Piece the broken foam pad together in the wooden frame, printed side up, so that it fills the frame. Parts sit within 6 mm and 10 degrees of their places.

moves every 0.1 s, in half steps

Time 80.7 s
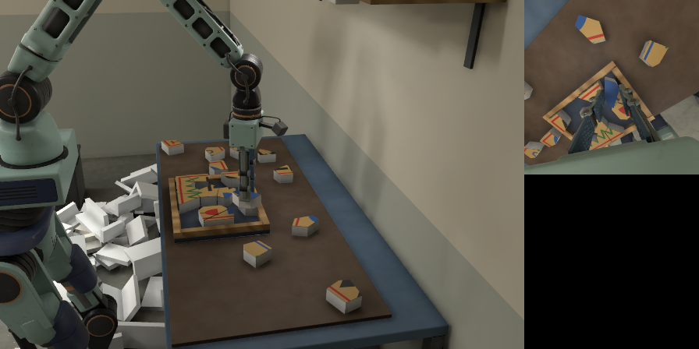C527 R493643520501600500473501404033e428515522

R447514561501578502500
R462512544501556502500
R478508528500536500500
R489504512500518500500
hold
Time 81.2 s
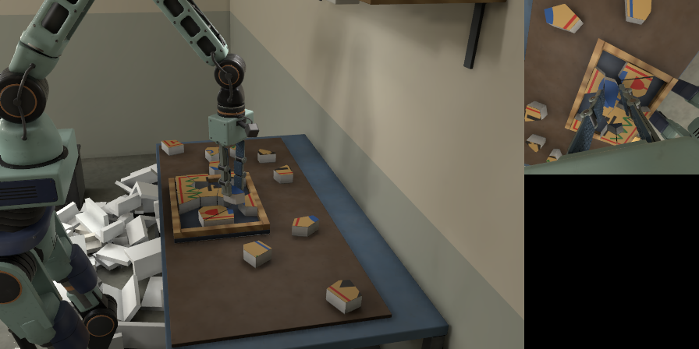C527 R485645529501600500439501421033e423513530

hold
R500500500
hold
hold
R500506500498502501500
R502512499496504501500
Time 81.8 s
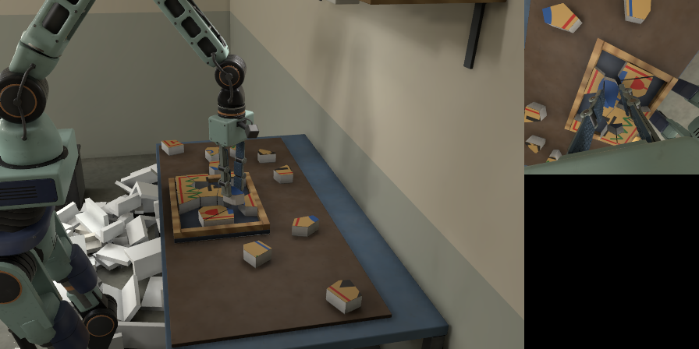C527 R485646529500600500438500422033e423513530

R502522499496504501500
R500528500
R500528500
R500522500
R500514500
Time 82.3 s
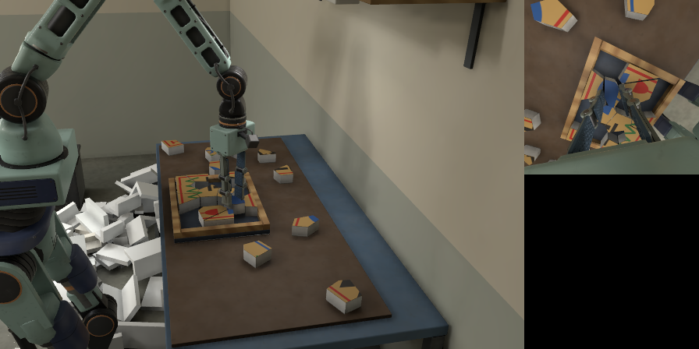C527 R485653529500600498437499422033e427516532

R500508500500500500522
hold
hold
hold
hold
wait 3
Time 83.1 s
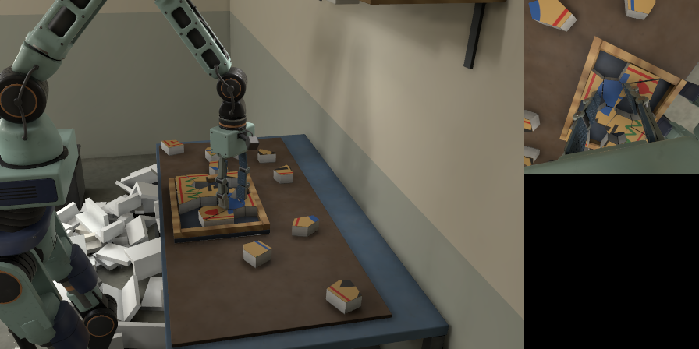C527 R485653529500600498437499422055e428517532

R499482506
R499466516
R499466540502502499500
R500476570500502500503
R502488601500504500500
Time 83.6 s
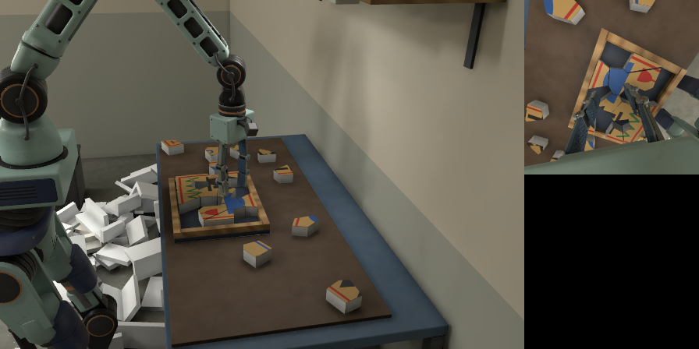C527 R485647537501600499436499423058e423514536

R500498622
R499502628501504502500
R501500631
R501500631502504499500
R500500632502504499500
